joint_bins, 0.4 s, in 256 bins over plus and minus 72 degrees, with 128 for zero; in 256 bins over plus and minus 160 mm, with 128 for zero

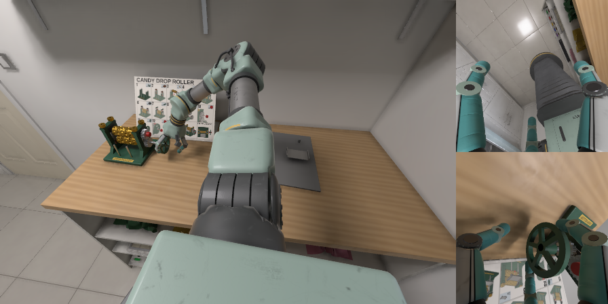R joints -12 105 -27 88 -68 32 154, 409 -643 63, 44 1 -90, 90 -1 44, 89, tips 0 -49 147, 49 23 146, -50 23 146. L joints 129 10 -94 76 -99 128 -68, 452 11 433, 0 0 -100, 0 -100 0, 142, tips 0 82 147, 71 -41 147, -71 -41 147. Torso joints 401. Base. Head -80 42. Camera 40 -86 583, 13 -73 -67, -98 -18 0

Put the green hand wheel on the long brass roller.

126 128 131 127 127 130 128 134 128 128 128 128 128 128 128 128 128 128 128 128 128 128 128 128 255 128 128 128 128 128 128 128 128 128 128 128 128 128 128 128
